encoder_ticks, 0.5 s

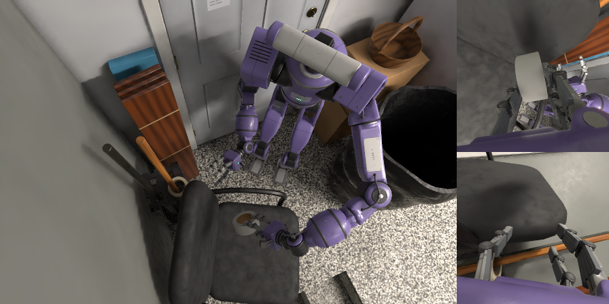R joints -2 12 -18 90 54 50 66, 446 -247 793, 94 -30 18, -26 -28 92, 86. L joints 75 48 -63 74 -64 59 -11, 607 10 875, -11 -68 -72, -53 -57 63, 49. Torso joints 479. Camera 795 -34 2164, -34 -14 -93, -38 93 0
2026,2185,1845,3076,2657,2619,2798,86,2906,2598,1327,2891,1315,2718,1924,49,479

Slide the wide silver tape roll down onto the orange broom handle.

2072,2240,1773,3160,2594,2605,2848,86,2908,2571,1397,2925,1437,2664,2003,40,480
